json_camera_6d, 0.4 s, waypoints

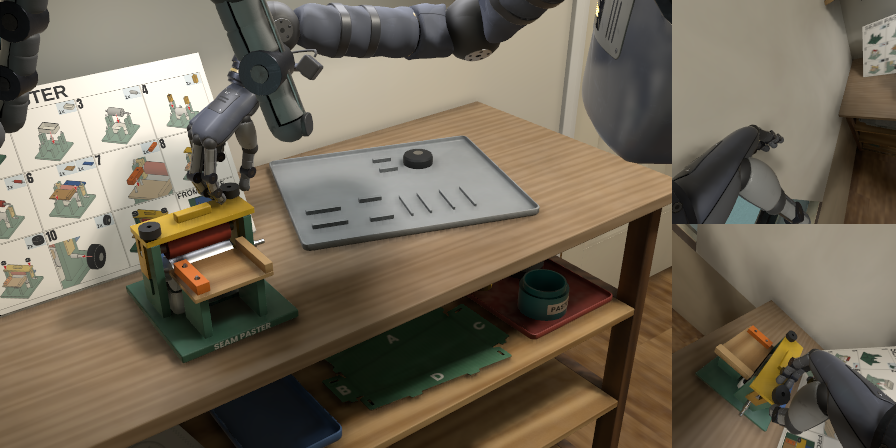R -146 -51 1074, 4 87 49, -76 35 -55, 29, tips 15 25 124, 24 69 126, 6 68 126, -10 41 64, -22 39 57. L -77 -44 303, 4 87 48, 99 2 -12, 96, tips 15 12 123, 21 -106 124, 4 -106 125, -13 -107 122, -28 -104 102. Base. Camera 619, -4 -87 -48
{"right": {"position": [-0.146, -0.051, 1.074], "rotation": [0.649, 0.349, -0.676, -0.760, 0.346, -0.551], "gripper": 0.029, "thumb": [0.015, 0.025, 0.124], "index": [0.024, 0.069, 0.126], "middle": [0.006, 0.068, 0.126], "ring": [-0.010, 0.041, 0.064], "little": [-0.022, 0.039, 0.057]}, "left": {"position": [-0.077, -0.044, 0.303], "rotation": [0.119, -0.484, 0.867, 0.992, 0.024, -0.122], "gripper": 0.096, "thumb": [0.015, 0.012, 0.123], "index": [0.021, -0.106, 0.124], "middle": [0.004, -0.106, 0.125], "ring": [-0.013, -0.107, 0.122], "little": [-0.028, -0.104, 0.102]}, "base": [0.000, 0.000, 0.000]}

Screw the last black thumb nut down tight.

{"right": {"position": [-0.147, -0.052, 1.073], "rotation": [0.996, 0.003, -0.084, -0.074, 0.489, -0.869], "gripper": 0.029, "thumb": [0.015, 0.024, 0.124], "index": [0.024, 0.068, 0.126], "middle": [0.006, 0.069, 0.126], "ring": [-0.010, 0.040, 0.065], "little": [-0.021, 0.039, 0.059]}, "left": {"position": [-0.078, -0.044, 0.302], "rotation": [0.119, -0.484, 0.867, 0.992, 0.024, -0.122], "gripper": 0.096, "thumb": [0.015, 0.012, 0.123], "index": [0.021, -0.106, 0.124], "middle": [0.004, -0.106, 0.125], "ring": [-0.013, -0.107, 0.122], "little": [-0.028, -0.104, 0.102]}, "base": [0.000, 0.000, 0.001]}
